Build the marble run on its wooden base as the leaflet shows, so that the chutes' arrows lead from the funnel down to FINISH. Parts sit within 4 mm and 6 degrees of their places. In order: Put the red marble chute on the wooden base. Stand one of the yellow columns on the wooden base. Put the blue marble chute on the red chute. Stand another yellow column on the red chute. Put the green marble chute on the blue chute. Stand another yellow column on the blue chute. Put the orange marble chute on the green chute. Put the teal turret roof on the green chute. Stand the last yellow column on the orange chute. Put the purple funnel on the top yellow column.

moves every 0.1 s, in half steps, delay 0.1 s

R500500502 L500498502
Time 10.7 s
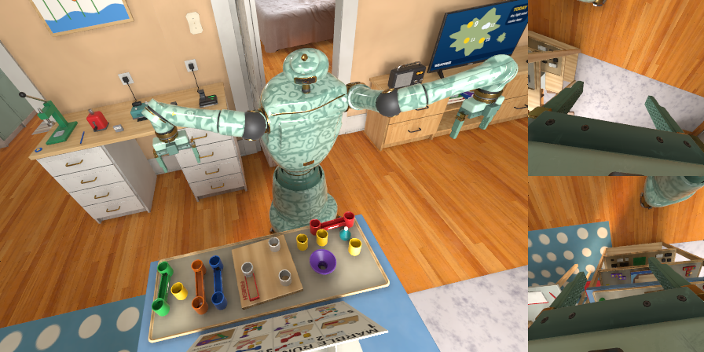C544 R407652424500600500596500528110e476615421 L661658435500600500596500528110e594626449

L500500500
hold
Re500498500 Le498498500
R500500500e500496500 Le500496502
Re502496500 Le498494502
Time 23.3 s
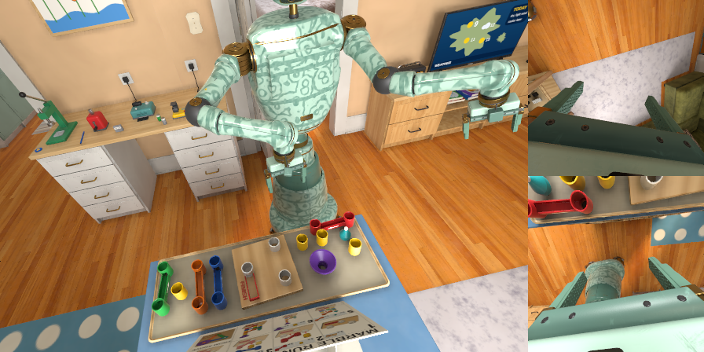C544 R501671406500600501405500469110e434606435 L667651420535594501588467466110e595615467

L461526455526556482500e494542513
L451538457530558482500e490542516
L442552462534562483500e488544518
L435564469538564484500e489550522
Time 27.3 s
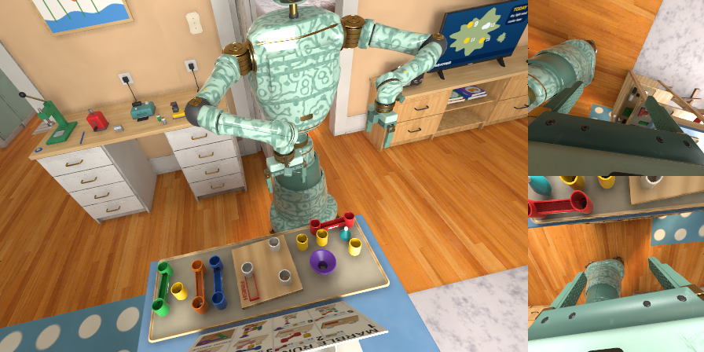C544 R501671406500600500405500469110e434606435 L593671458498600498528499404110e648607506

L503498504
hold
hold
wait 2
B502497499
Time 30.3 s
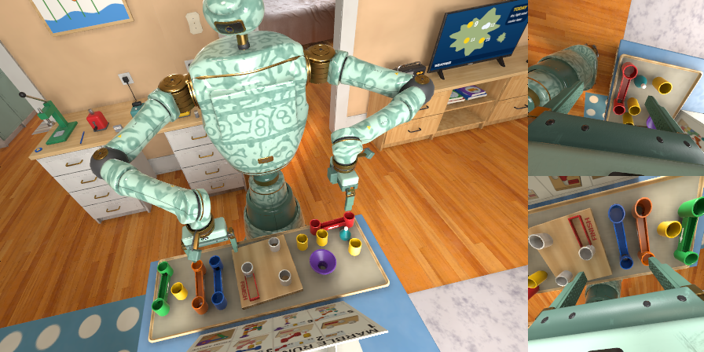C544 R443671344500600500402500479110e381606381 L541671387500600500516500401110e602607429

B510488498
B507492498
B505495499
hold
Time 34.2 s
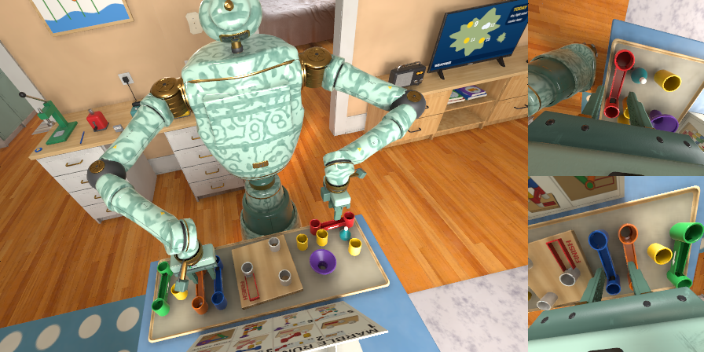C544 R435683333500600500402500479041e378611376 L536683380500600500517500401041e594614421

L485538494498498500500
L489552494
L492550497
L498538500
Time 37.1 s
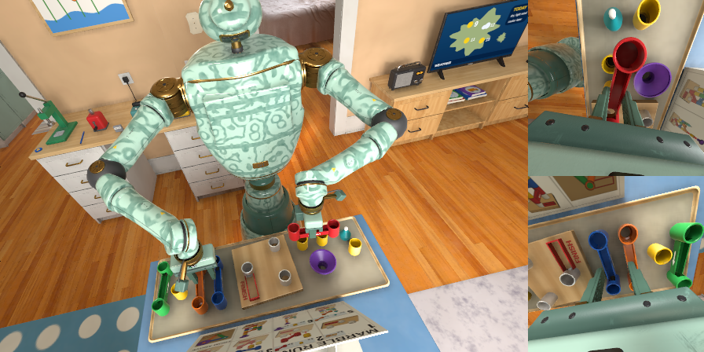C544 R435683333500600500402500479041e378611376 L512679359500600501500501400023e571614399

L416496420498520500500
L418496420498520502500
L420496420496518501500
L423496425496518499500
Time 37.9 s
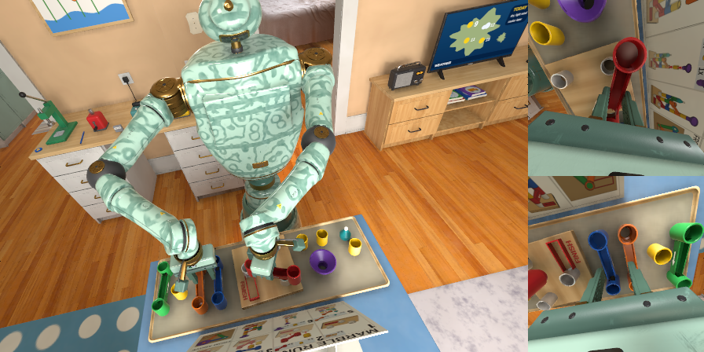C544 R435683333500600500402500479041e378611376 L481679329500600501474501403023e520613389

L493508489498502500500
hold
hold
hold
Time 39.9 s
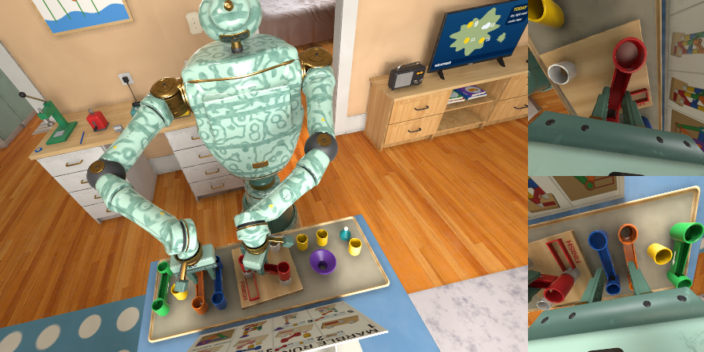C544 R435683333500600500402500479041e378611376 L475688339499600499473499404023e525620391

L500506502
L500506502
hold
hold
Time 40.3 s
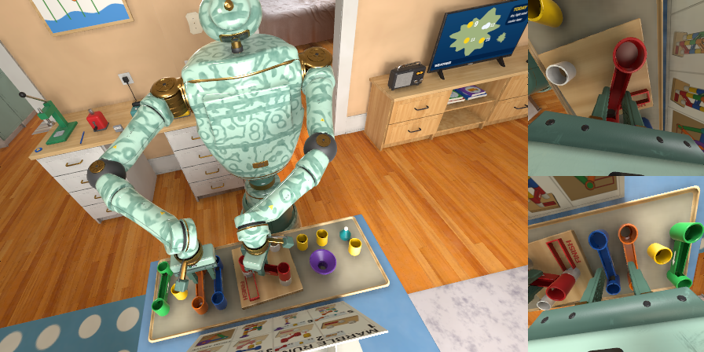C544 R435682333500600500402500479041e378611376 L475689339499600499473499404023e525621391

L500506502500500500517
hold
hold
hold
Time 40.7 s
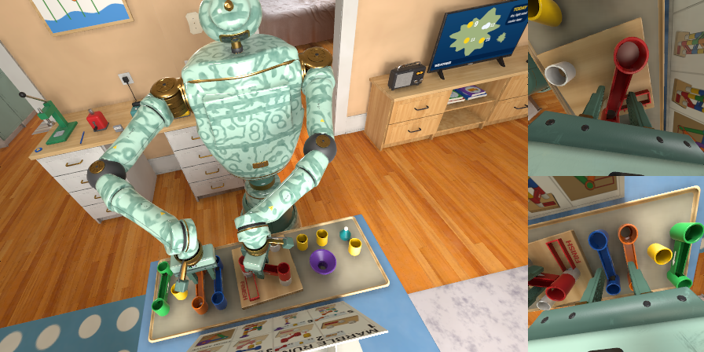C544 R435683333500600500402500479041e378611376 L475690339499600499473499404040e525621391

L500492500
L500478500
R506500501 L507458505500494500500
R516504502 L518440515500482500500e546468486
R522504505500502500500 L538444529500462500514
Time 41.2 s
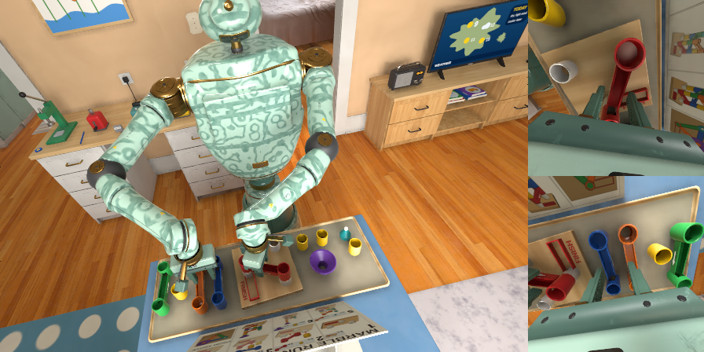C544 R435683333500600500402500479041e378611375 L475685339499600499475499403040e527619390

R522504505 L558464546502442500500
R518504504 L573484556502426500500
L576502561504422501500
L575512559504422501500
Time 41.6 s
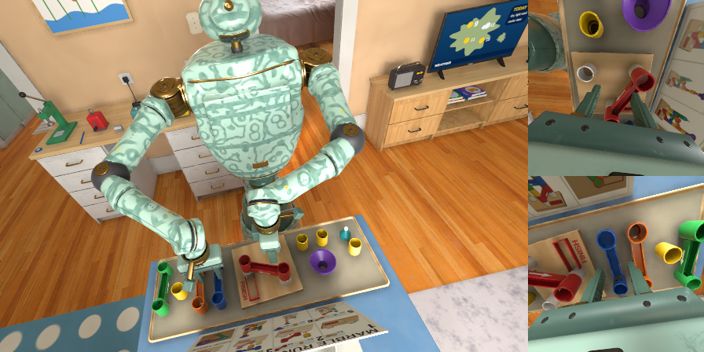C544 R440684334500600500402500480041e381612374 L486677347499600498513498401054e545614390

L571522558504424499500
L565524553502432498500
L555522544502442498500
L542518534502456500500
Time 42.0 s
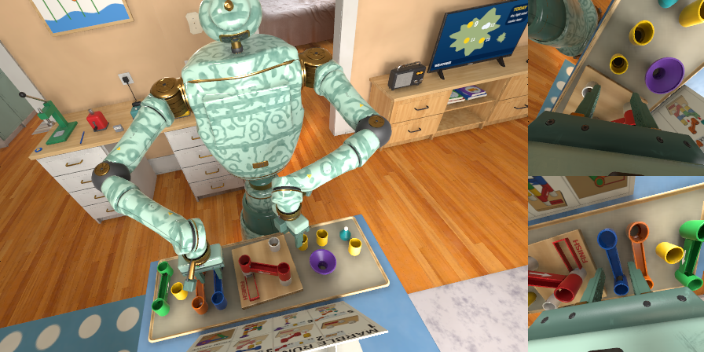C544 R440684334500600500402500480041e381612374 L500681358500600499561499421054e562614395

L527512524502470500500
L516506514502484498500
hold
hold
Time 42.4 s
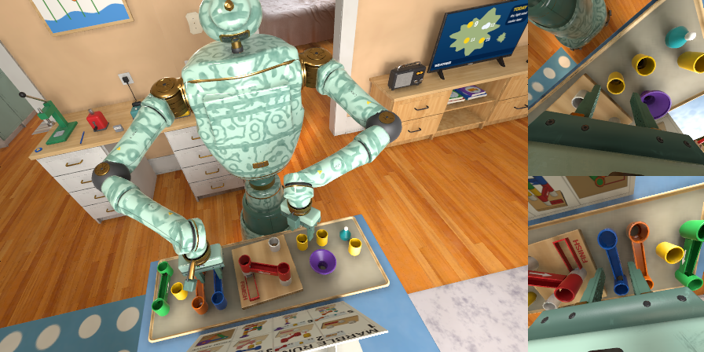C544 R440684334500600500402500480041e381612374 L507683363500600500578500438054e569614398

hold
hold
hold
L498510500500498502500
L498522498
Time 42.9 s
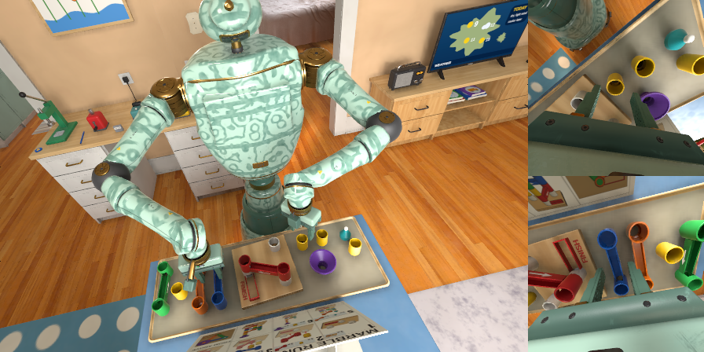C544 R440684334500600500402500480041e381612374 L507684363500600500579500438054e569614398

L498536500
L498546500
L498546500
L498536500
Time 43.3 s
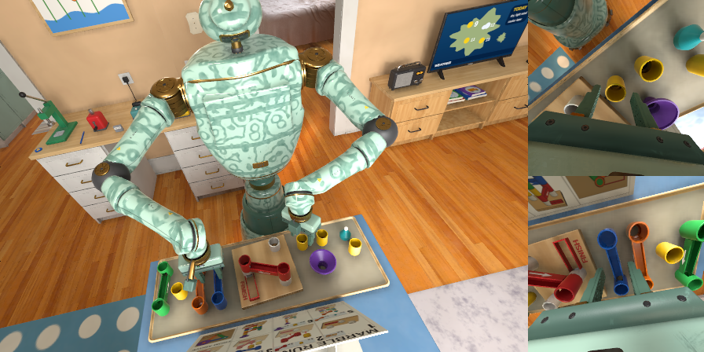C544 R440684334500600500402500480041e381612374 L507692363500600500579500439054e567618399

L500524502
L500516502
L500508500
hold
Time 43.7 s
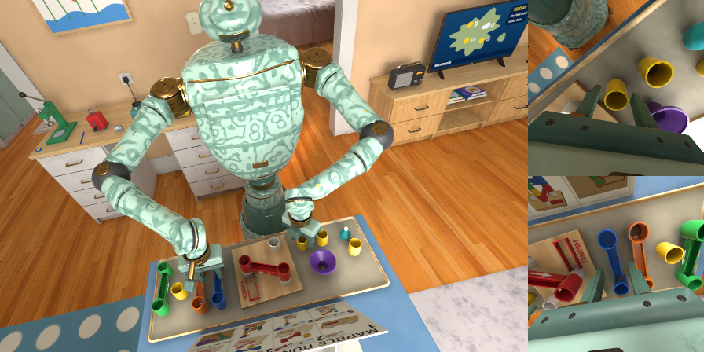C544 R440684334500600500402500480041e381612374 L507697363500600500579500439054e566622399

hold
L500498502500498500460
L502498502500498500460
L502498500500500500460
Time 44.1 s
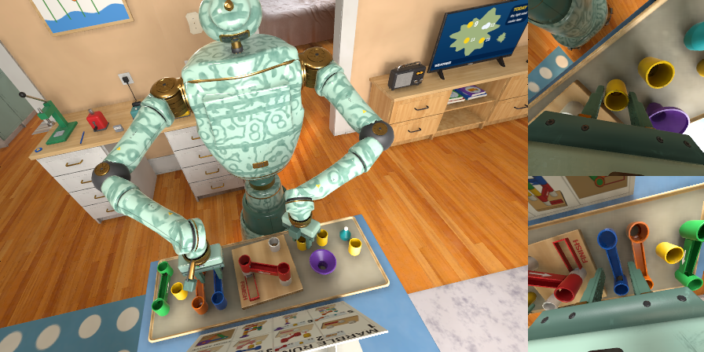C544 R440684334500600500402500480041e381612374 L507697363500600500580500440036e566622399

L500500500500500502490
L500500502500500502490
L500500502500500500490
hold
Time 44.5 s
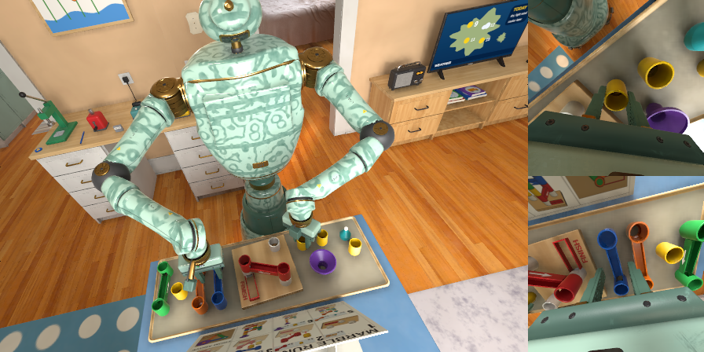C544 R440684334500600500402500480041e381612374 L507697363499600500580501440035e567622400

hold
hold
hold
L500486500
L498472500
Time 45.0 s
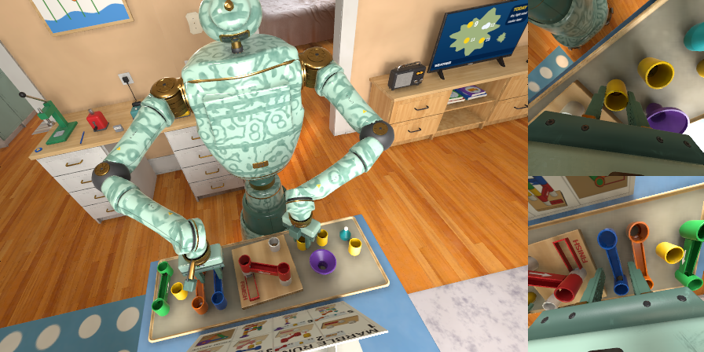C544 R440684334500600500402500480041e381612374 L507697363499600500580501440035e566622400

L486454496
L473442490
L454440482500502498500
L442446478
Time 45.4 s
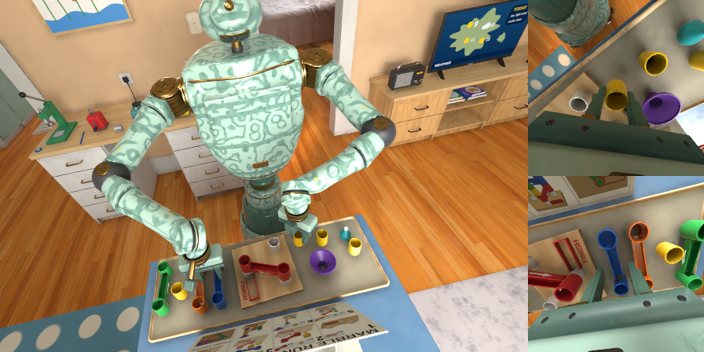C544 R440684334500600500402500480041e381612374 L503687361499600500580501439035e566617397

L444458480
L454468484498502500500
L467482487
L479496493
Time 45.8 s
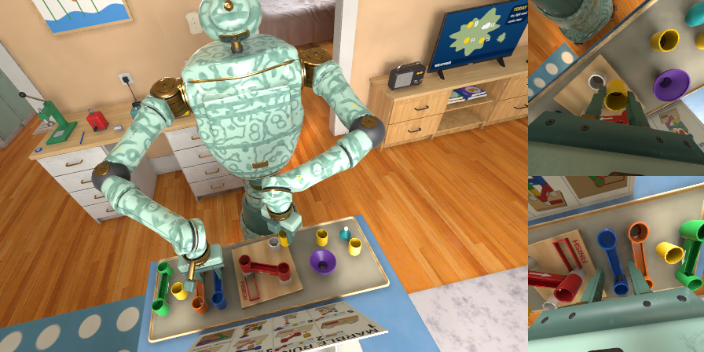C544 R440684334500600500402500480041e381612374 L492679357500600500579500438035e556612392

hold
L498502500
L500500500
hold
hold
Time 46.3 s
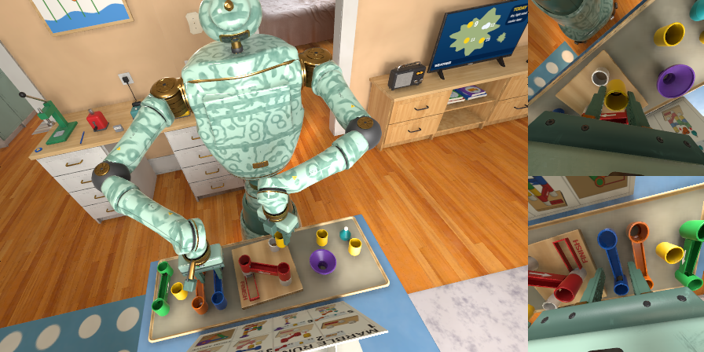C544 R440684334500600500402500480041e381612374 L490679357500600500579500438035e553612391

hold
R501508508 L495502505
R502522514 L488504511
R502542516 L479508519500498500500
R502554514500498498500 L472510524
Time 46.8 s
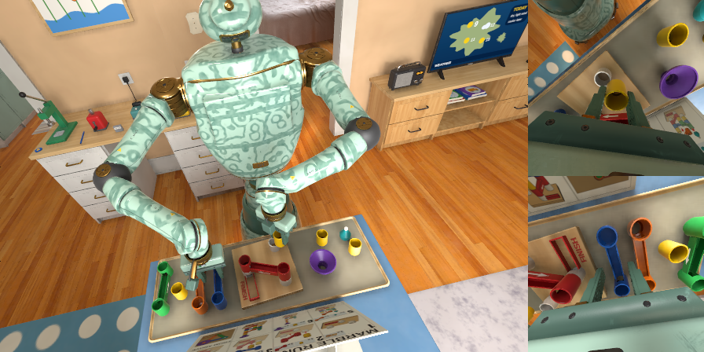C544 R440686335500600501402500480041e381614375 L489680357500600500579500438035e552612391

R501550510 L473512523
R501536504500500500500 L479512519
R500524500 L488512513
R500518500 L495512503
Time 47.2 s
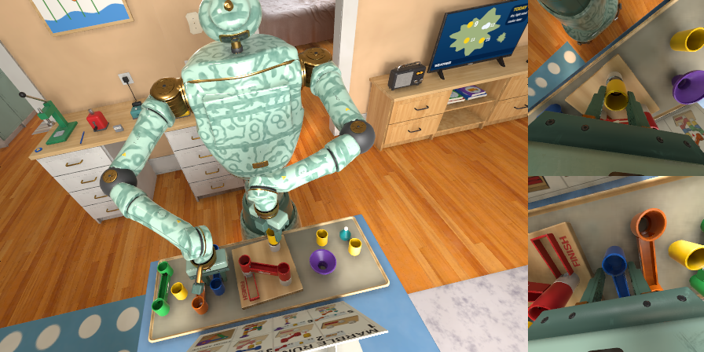C544 R440697337501600501402501480041e382619376 L483682362500600500579500439035e549614390

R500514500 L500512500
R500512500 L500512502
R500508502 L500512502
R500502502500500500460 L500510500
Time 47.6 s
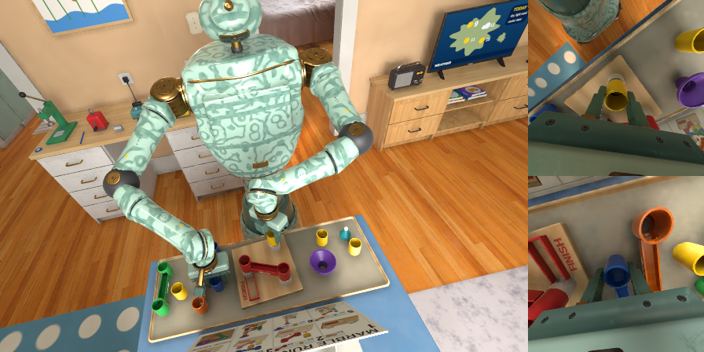C544 R440700337501600501402501480041e383621376 L483685362500600500579500439035e548615390

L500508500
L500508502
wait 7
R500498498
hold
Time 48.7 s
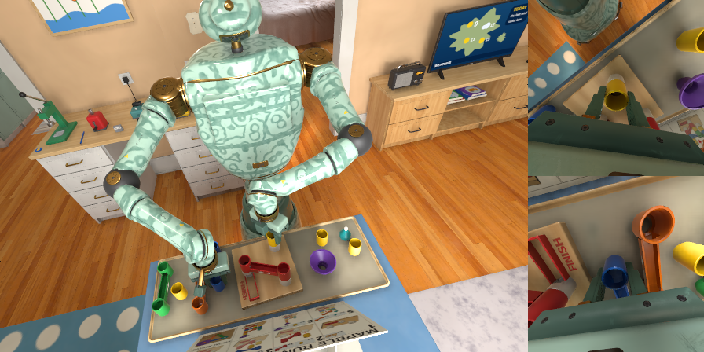C544 R440700337501600501402501480035e383621376 L483686362500600500579500439035e548616391

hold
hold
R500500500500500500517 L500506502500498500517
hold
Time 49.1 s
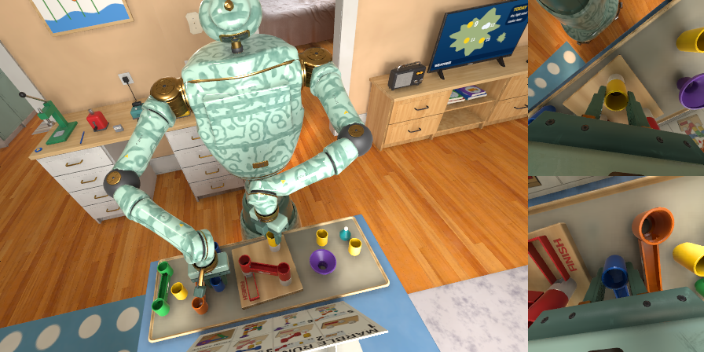C544 R440700337501600501402501480040e383621376 L483686362500600500579500439035e548616391

hold
R500498502
R500492502 L500490502
R500482502 L500478500
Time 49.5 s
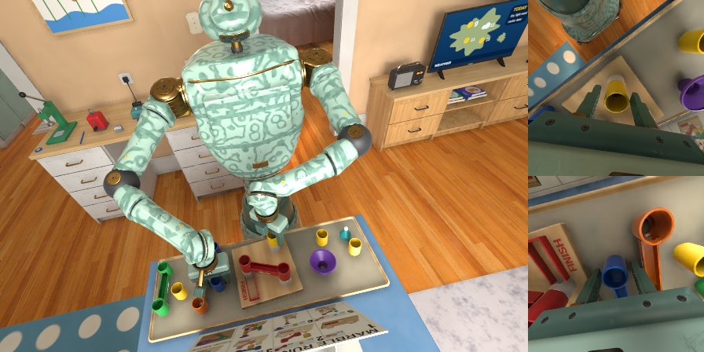C544 R440700337501600501402501480052e383621376 L483687362500600500580500440052e548617391

R500464502 L506460499
R500444502 L512438500
R499438506500500500490 L536444499502496500503
R494446515500502500500 L569472495502492500500
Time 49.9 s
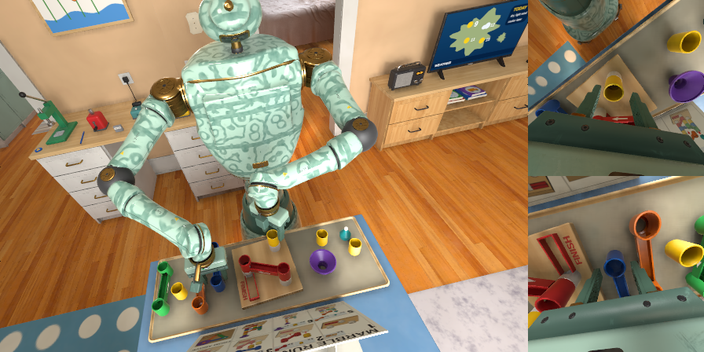C544 R440691337501600501402501480052e382617376 L485677362499600499580500440053e550612390

R491462521 L596500491502488500500
R493476519498502502500 L604510490500488500500
R494488515 L606512490500488500500
R497496508 L604514490500488498500
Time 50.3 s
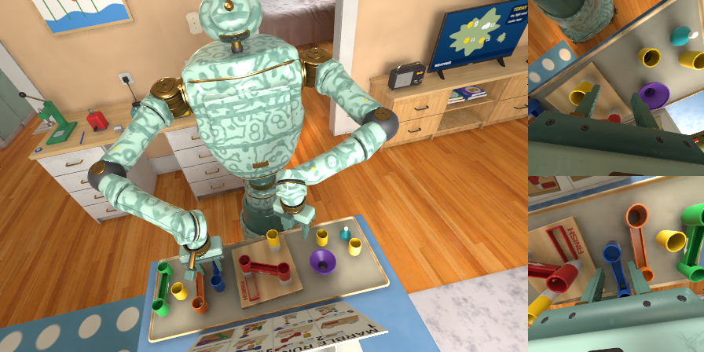C544 R439684340500600500402500481042e377613376 L502677360499600500584500446055e565609395

L604514490500488498500
L604514490500488500500
L602514490500488500500
L598514491500488498500
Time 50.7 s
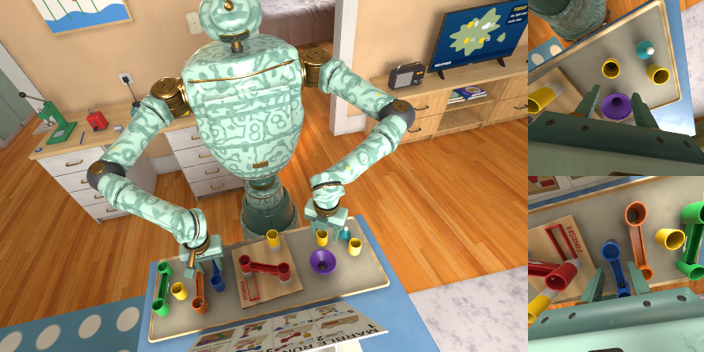C544 R438684341500600500402500481042e376613377 L527680357499600500589500454055e579610403

L586510492500490498500
L572508492500492500500
L555508493500494500500
L537506497500496500500
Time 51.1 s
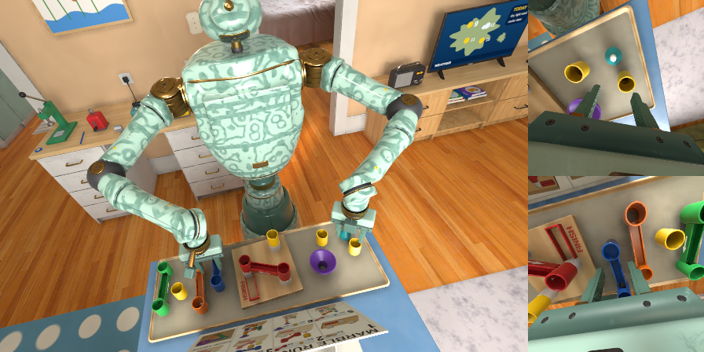C544 R438684341500600500402500481042e376613377 L543682356500600500592500460055e587610411

L520502499
L508498501500498498500
L502498500
hold
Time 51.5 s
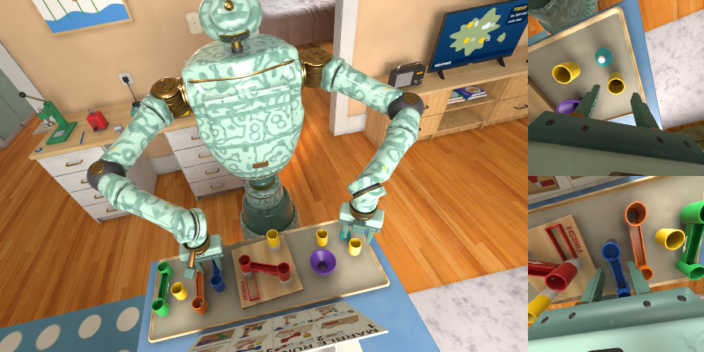C544 R438684341500600500402500481042e376613377 L548683355500600500593500462055e588611413

hold
hold
R501508510502498498500
R500520518
R499538520502496500500
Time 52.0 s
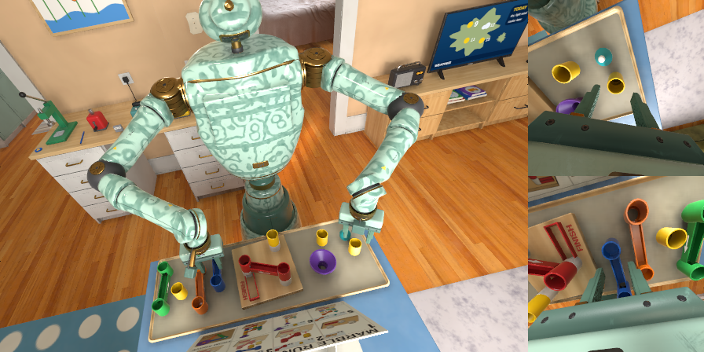C544 R438685342500600501402501480042e376613377 L548683355500600500593500462055e588610412

R498552516502496500500
R499548510
R499536506
R500524502
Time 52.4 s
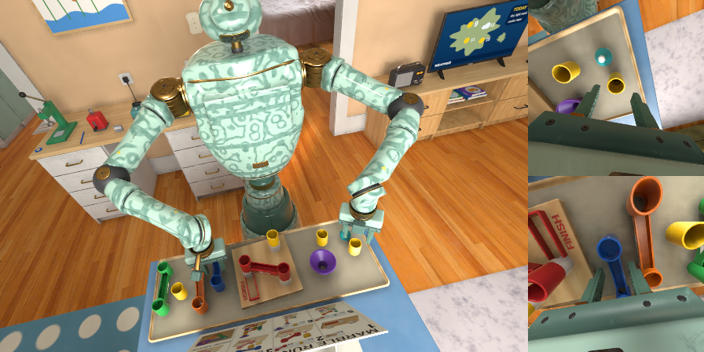C544 R438695345500600502402501479042e377618378 L548683355500600500593500462055e588610412

R500518500
R500514500
R500514502
hold
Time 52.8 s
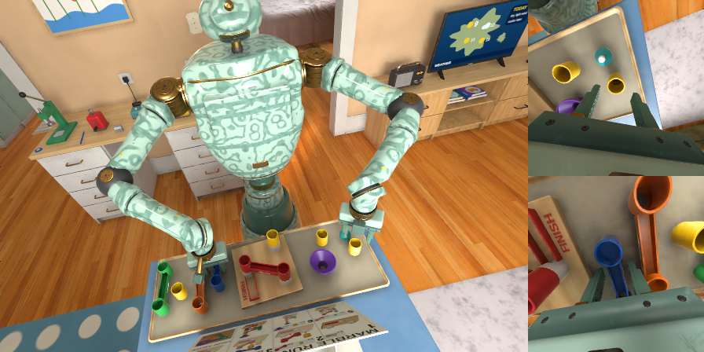C544 R438699345501600502402501479042e378620379 L548683355500600500593500462055e588610412

hold
hold
R500500500500500500460
R500500500500500500460
R500500500500500500460
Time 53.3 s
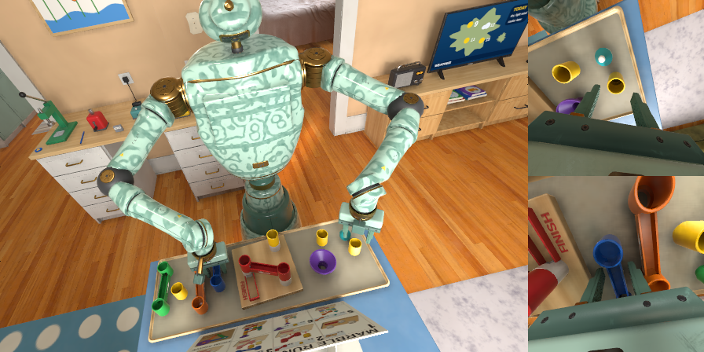C544 R438699345501600502402501479040e378621379 L548683355500600500593500462055e588610412

hold
hold
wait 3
R500484502
R502468502498496500500
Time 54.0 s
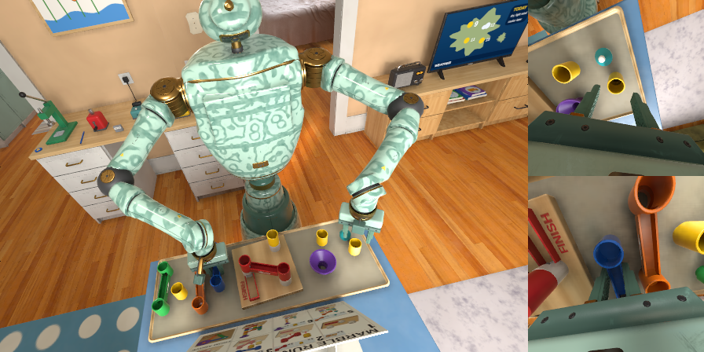C544 R438699345501600502402501479023e378621379 L548683355500600500593500462055e588610412

R508444501500484500500
R516426504500466500500
R524414505502448500500
R529414506502432500500
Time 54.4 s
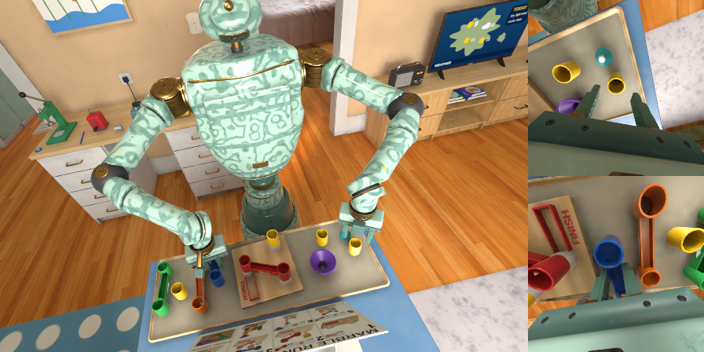C544 R440689345501600501406501467023e377615377 L548683355500600500593500462055e588610412

R535422507502424500500
R535436507500424500500
R533458507500424500500
R531482506500424500500
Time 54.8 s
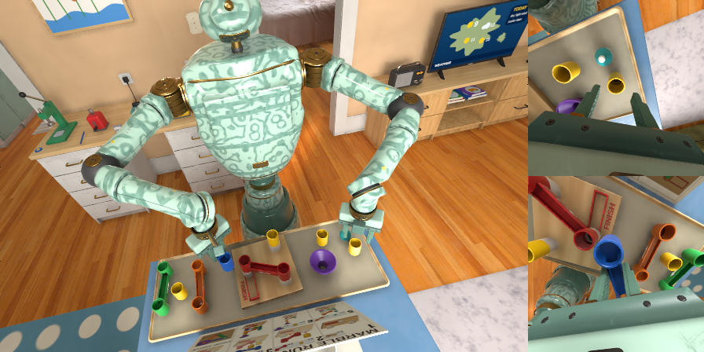C544 R446673346501600501435501424023e380604373 L548683355500600500593500462055e588610412

R533494507500424500500
R533496507500424500500
R533494507500422500500
R533494507500424500500
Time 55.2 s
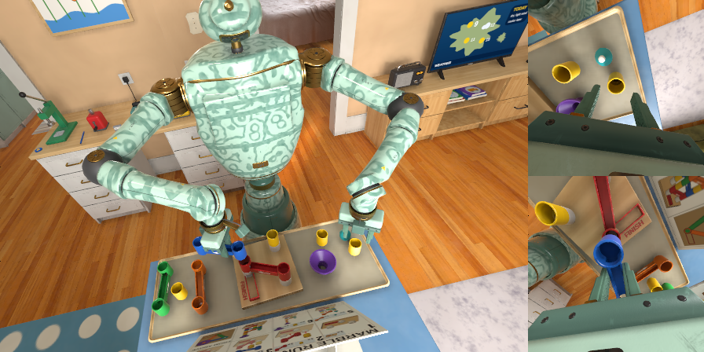C544 R453670348500600501486501401023e385600370 L548683355501600500593500462055e588610412

R533494507500424500500
R533494507500424500500
R533494507498424500500
R533494507498422500500
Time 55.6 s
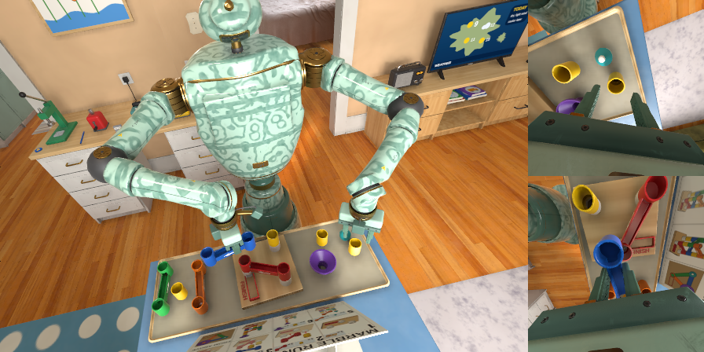C544 R460670349501600501541501409023e392597368 L548683355501600500593500462055e588610412

R531494506500422502500
R531494506500424502500
R533494507500424500500
R533496509500424500500
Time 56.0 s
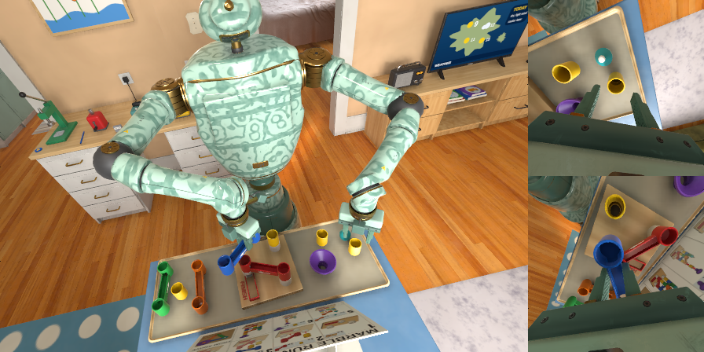C544 R467669350500600501583500445023e398593367 L548683355501600500593500462055e588610412

R531494506498426502500
R529494506498430502500
R525498506500440502500
R520500505500452500500
